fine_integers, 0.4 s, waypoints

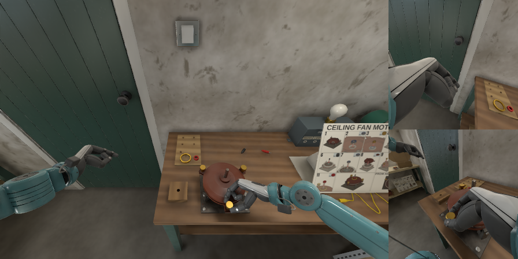R 335 -122 98, -33 62 -71, 89 46 -1, 9, tips 15 29 124, 15 62 126, 7 44 72. L 461 285 200, 44 -63 -64, -82 -57 0, 0, tips 21 -44 80, 18 -48 124, 6 -44 74. Base. Head 0 43. Camera 137 0 631, 73 0 -68, 0 -100 0
33535,-12215,9824,-12683,-20634,-5086,898,1466,2892,12423,1529,6184,12563,673,4397,7241,46099,28485,19966,22469,-11762,10523,0,2113,-4381,8030,1764,-4754,12415,590,-4376,7428,0,0,0,-15,7496

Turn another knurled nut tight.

33374,-12266,9864,-16653,-18264,-6933,0,1963,6113,11082,2157,3039,11043,674,4398,6859,46050,28437,19997,22476,-11765,10524,0,2163,-4432,8046,1764,-4762,12418,593,-4345,7427,6,13,3,-27,7482
